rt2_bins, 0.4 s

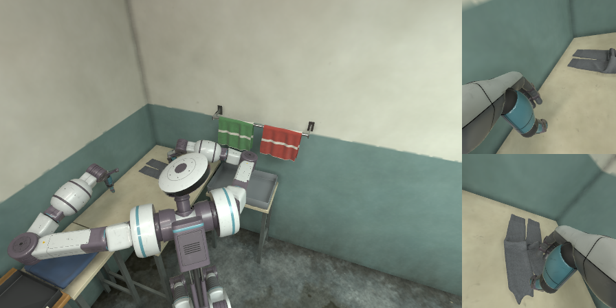R 775 -8 908, -1 0 -100, 93 38 -1, 50, tips 21 23 153, 30 93 154, 6 93 155. L 616 403 952, 0 -11 -99, -96 -26 3, 39, tips 22 -28 153, 30 -88 155, 6 -88 154. Base. Camera -735 39 2093, 77 -24 -59, -30 -95 1

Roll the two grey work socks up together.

0 128 128 128 128 128 128 149 128 128 128 128 128 128 128 128 128 132 120 129 128 128 124 169 128 128 128 128 128 128 128 128 128 128 128 128
